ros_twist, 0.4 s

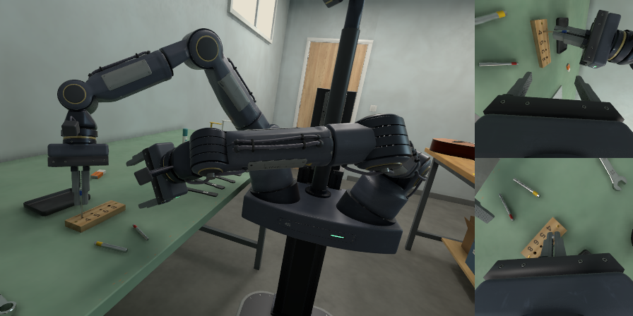R 472 -518 57, 24 22 -94, 67 -74 0, 3. L 418 -411 99, -24 -82 -52, -20 -48 85, 88. Camera 886 -66 331, -93 -25 -26, -28 95 11

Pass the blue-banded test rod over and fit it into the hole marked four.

right_twist: {linear: {x: -0.001, y: -0.001, z: -0.011}, angular: {x: 0.00, y: 0.00, z: 0.00}}
right_gripper: {position: 0.000}
left_twist: {linear: {x: 0.000, y: 0.000, z: 0.000}, angular: {x: 0.00, y: 0.00, z: 0.00}}
left_gripper: {position: 0.088}
